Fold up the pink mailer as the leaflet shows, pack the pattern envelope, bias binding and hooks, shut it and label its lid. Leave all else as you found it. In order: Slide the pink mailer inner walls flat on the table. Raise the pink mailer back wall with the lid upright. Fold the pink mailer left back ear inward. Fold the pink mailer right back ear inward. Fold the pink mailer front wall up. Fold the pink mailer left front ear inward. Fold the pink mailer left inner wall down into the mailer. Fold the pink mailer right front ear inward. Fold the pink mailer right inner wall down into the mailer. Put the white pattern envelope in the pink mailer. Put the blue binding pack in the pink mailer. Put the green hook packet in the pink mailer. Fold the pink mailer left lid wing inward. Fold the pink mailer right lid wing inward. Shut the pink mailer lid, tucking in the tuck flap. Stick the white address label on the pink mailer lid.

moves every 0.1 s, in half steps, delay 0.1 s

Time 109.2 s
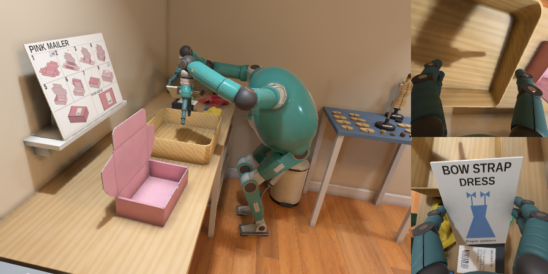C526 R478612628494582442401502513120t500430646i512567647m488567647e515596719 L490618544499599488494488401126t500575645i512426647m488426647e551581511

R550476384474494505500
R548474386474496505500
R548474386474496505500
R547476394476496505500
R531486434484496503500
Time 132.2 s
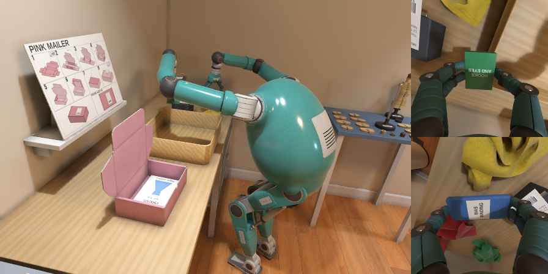C526 R524627665493599508415499447104t500437645i512559646m488559647e594583692 L471621615510600503502503400047t500533645i512469646m488469647e473584541

R466534403500462500500 L575502423499564498500e498488434
R474538422500482500500 L575512420499566498500e499500438
R487522460 L577518419499566498500e501502442
L561516439499550498500
L533508470499526498500
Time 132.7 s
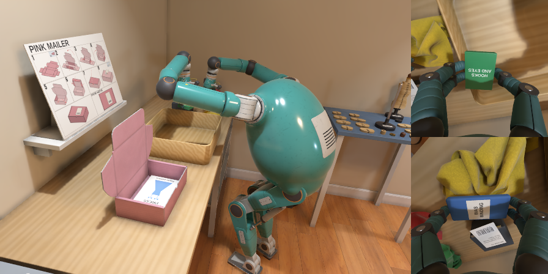C526 R517632645491599506436499423104t500437645i512559646m488559647e582585685 L490621594509600496445502416047t500533645i512469646m488469647e472581524

hold
L500502500
hold
hold
hold
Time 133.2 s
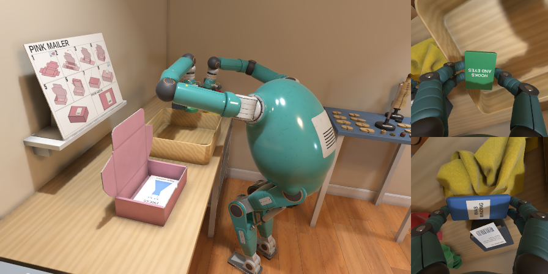C526 R517632645491599506436499423104t500437645i512559646m488559647e582585686 L494622590509599495436502423047t500533645i512469646m488469647e473581521

R500492500e499504498 L500492500e500502503
R500476500e498502497 L500476500e498502507
R500462500e498490494 L500460500501500502500e500490507
R500450500501500502500e498476491 L500452500e502476506
R502442499e500468490 L500442500e504470509
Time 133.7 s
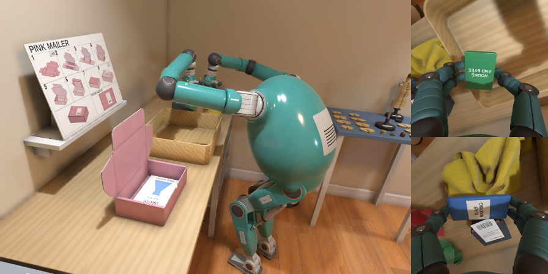C526 R517626645491599506436499423104t500437645i512559646m488559647e582584685 L494616590509600495436502423047t500533645i512469646m488469647e472580522

R500438500e502460489 L500438500e506464508
R500444500e502458489 L500444500501500502500e508460504
R500456500e504462489 L500456500e507464500
R502460499503500500500e506464488 L502460499e509464498
R500456500e508458487 L500456500e512458499
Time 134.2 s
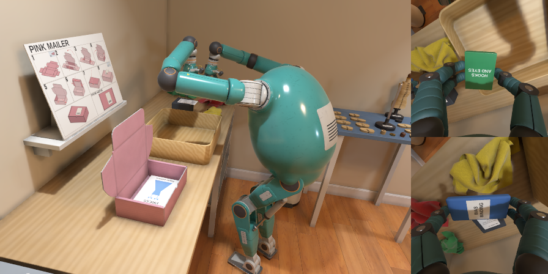C526 R517611645490599507436499423104t500437645i512559646m488559647e583574682 L494601590508600496436502423047t500533645i512469646m488469647e474571524

R500456500e509458486 L500456500e513460498
R502458499e511460484 L502460499e514462499
R500462500e511464482 L500462500e516464498
R500474500499500498500e512470479 L500470500e519468498
R500488500e513480478 L498486501499500498500e520478497
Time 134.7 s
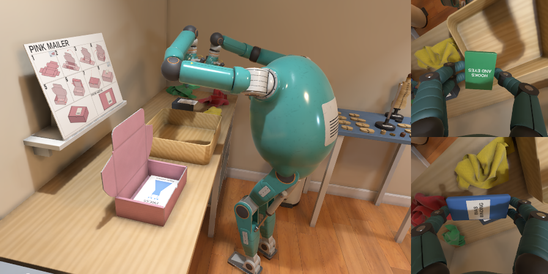C526 R517599645490599508436499423104t500437645i512559646m488559647e585563678 L495590590508600496436502423047t500533645i512469646m488469647e478560523

R498504501498500497500e508500484 L498502501498500497500e513498500
R498510501 L498510501
hold
R500492500
hold
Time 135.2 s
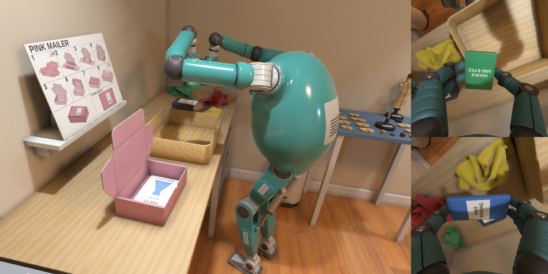C526 R517600645492600506436500423104t500437645i512559646m488559647e586562674 L494591590510599494436502423047t500533645i512469646m488469647e480559523

hold
B499501501
B498504502
B497506503
B496509504
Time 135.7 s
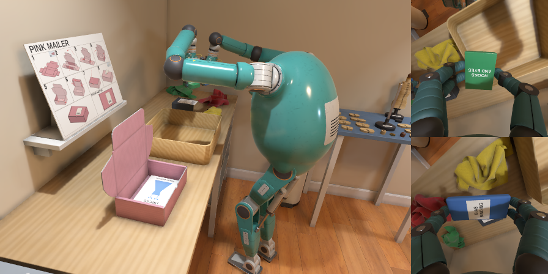C526 R517600644492599506436499423104t500437645i512559646m488559647e586562674 L494590589509599495436502423047t500533645i512469646m488469647e480559522

B494512506
B493515507
B492517509
B491519510
B489521511
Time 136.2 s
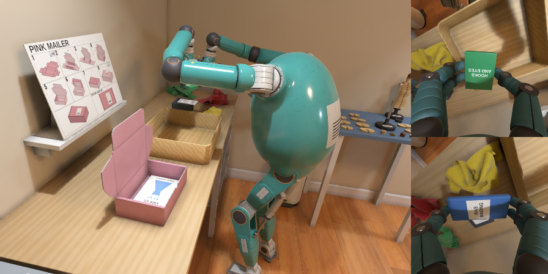C526 R513600634491599506438499421104t500437645i512559646m488559647e582562666 L491590577509599495439502421047t500533645i512469646m488469647e479558512

R500498500 B488524512
B487526513
B486528514
B485530515
B484531516
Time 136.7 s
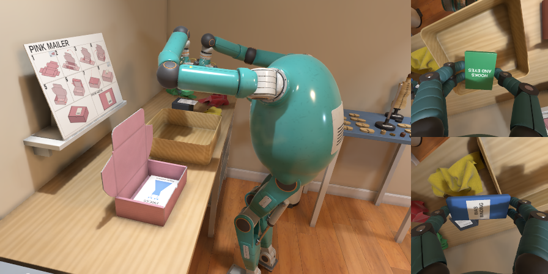C526 R506600614491599506442499418104t500437645i512559646m488559647e573562650 L487590557510599496442502418047t500533645i512469646m488469647e478558492

B483533517
B483535518
B482536519
B481537519
B481538519
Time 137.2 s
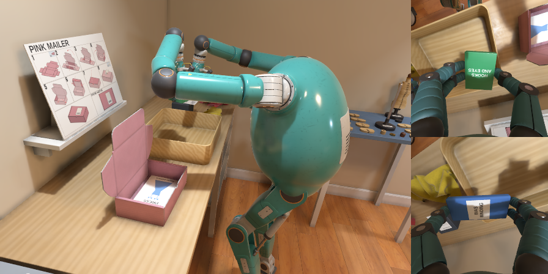C526 R499600590491599505447499415104t500437645i512559646m488559647e563562628 L484590532510599496447502415047t500533645i512469646m488469647e479558464

B481539520
B480539521
B480540521
B480540520
B479540520
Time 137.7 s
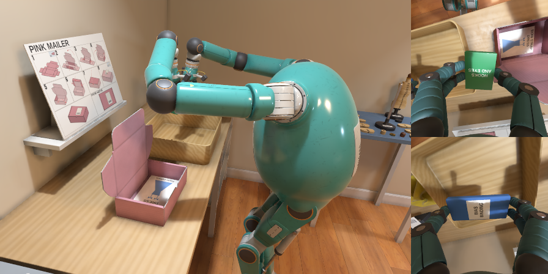C526 R491600555491599504454499411104t500437645i512559646m488559647e553562602 L481590496510599497455502411047t500533645i512469646m488469647e481558431

B479540520
B480540521
B481540520
B481539520
B481538519
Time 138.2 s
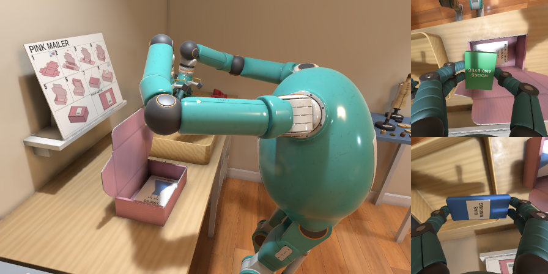C526 R487600523490599504461500408104t500437645i512559646m488559647e545562574 L481590463510599498461502408047t500533645i512469646m488469647e487558398

B481536519
B482535518
B483534518
B483533517
B484532516
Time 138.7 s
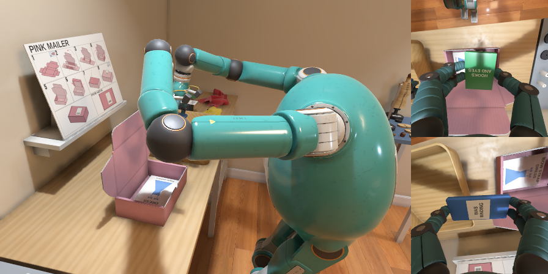C526 R485600494490599503468499405104t500437645i512559646m488559647e540562548 L484590433510599499468502405047t500533645i512469646m488469647e494558369

B485530515
B486528514
B487525513
B489523512
B490521511
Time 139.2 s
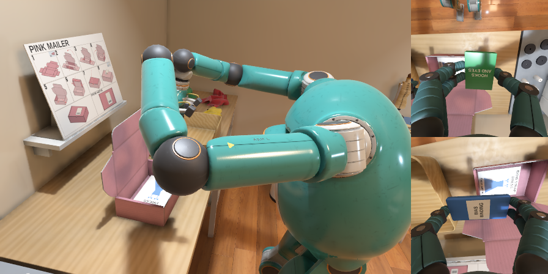C526 R485599470490599502473500404104t500437645i512559646m488559647e537562527 L487590410511599499473502404047t500533645i512469646m488469647e501558346

B491519510
B492516508
B493514507
B494511506
B496508504
